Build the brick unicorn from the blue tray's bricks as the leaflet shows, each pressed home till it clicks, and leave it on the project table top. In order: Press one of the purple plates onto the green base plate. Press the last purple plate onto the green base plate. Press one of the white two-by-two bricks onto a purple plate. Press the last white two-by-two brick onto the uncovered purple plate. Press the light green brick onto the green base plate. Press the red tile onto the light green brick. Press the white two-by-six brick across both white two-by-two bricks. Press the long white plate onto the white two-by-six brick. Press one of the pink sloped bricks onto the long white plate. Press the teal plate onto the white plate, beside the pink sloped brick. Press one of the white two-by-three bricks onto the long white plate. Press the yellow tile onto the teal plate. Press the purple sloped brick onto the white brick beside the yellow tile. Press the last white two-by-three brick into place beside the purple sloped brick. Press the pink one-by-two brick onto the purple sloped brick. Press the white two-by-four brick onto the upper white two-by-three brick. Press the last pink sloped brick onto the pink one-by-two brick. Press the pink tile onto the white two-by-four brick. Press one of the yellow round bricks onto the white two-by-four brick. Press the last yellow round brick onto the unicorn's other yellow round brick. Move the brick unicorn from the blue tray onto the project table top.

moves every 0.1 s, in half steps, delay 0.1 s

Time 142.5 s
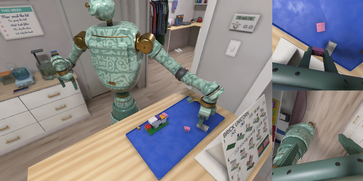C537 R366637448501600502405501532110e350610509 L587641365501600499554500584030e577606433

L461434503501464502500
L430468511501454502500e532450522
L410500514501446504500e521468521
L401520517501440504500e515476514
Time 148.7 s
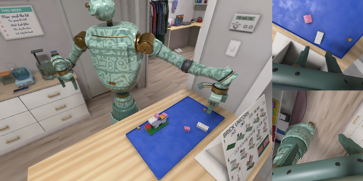C537 R366637448501600502405501532110e350610509 L601633374500600500564500577044e585597439

L508614493
L505604494
L503582495e468536512
L502556493e478526511
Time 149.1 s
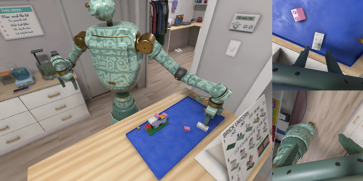C537 R366637448501600502405501532110e350610509 L603655374500600500567500574044e576609437

L500532494
hold
L503508495
hold
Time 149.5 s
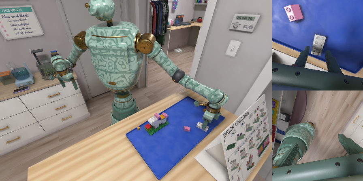C537 R366637448501600502405501532110e350610509 L603662374500600500567500574044e573612436

hold
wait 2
L500508494
hold
hold
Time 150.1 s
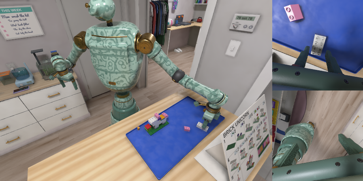C537 R366637448501600502405501532110e350610509 L603662374501600500567500574044e573612436

hold
L503514497
L505524496
L505532494
L503532495
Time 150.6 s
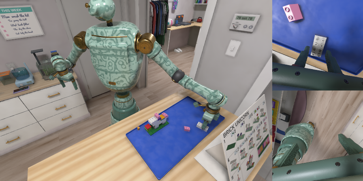C537 R365637448501600502405501532110e350610509 L603664374500600500567500574044e573612436

L503526495
L503518495
L503512495
hold
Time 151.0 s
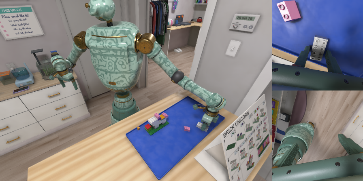C537 R366637448501600502405501532110e350610509 L603668374500600500567500574044e572613436

hold
L503506495500500500460
L503506495500500500460
L503506495500500500469
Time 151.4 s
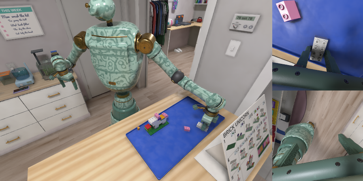C537 R366637448501600502405501532110e350610509 L603669374500600500567500574030e572613436

hold
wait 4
L503490495
L503470495
L503440497
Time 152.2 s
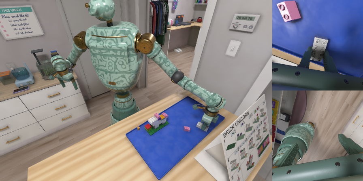C537 R366637448501600502405501532110e350610509 L603667374501600500567500574030e572613436

L503416497502500501500e522480518
L501402496
L498398494
L494398495501492502500
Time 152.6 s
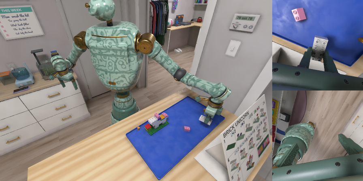C537 R365637448501600502405501532110e350610509 L602649374501600500567500574030e577608437

L484402494501482502500
L457426494501472502500
L429454494501464502500
L408484494501456502500
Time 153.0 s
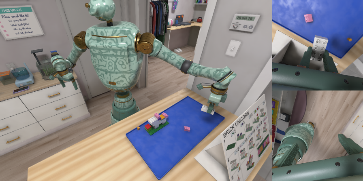C537 R366637448501600502405501532110e350610509 L598629374501600500557500582030e587594440

L398506495501452504500
L392518495501448504500e512474505
L392520495501444502500e510474493
L392520495501442502500
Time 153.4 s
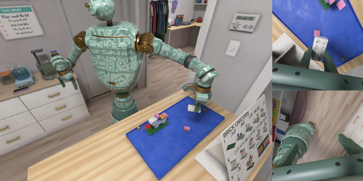C537 R365637448501600502405501532110e350610509 L576627374501600500526499597030e590587441

L390520495499442504500
L390520495499444504500
L391518497499448502500
L396516496499454502500
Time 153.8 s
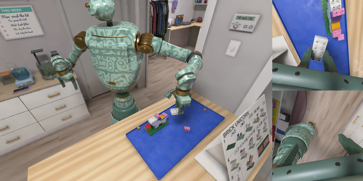C537 R366637448501600502405501532110e350610509 L553630374502600501483500599030e592578432

L405516495499458504500
L409520496499464504500e448346384
L403526498501468502500e418360374
L416538498501476504500
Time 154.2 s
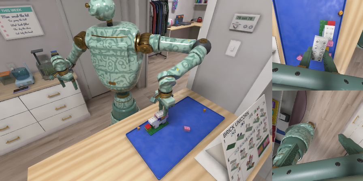C537 R366637448501600502405500532110e350610509 L532633374502600500453501588030e587552411

L447548497501488504500
L478544496
L493530496
L499514496
